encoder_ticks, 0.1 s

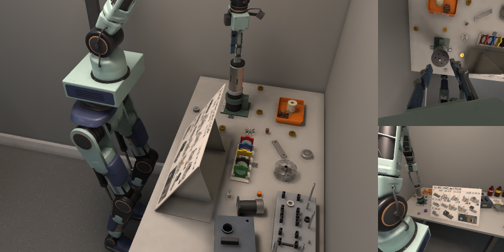R joints 1 28 37 98 -19 60 17, 465 233 283, 0 1 -100, 43 -90 -1, 56. Torso joints 426. Base. Camera 697 -1123 1109, -22 71 -66, 95 30 0
2055,2362,2474,3167,1837,2729,2247,56,426,0,0,2048

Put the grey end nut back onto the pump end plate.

2085,2279,2484,3261,1884,2701,2268,42,426,0,0,2048
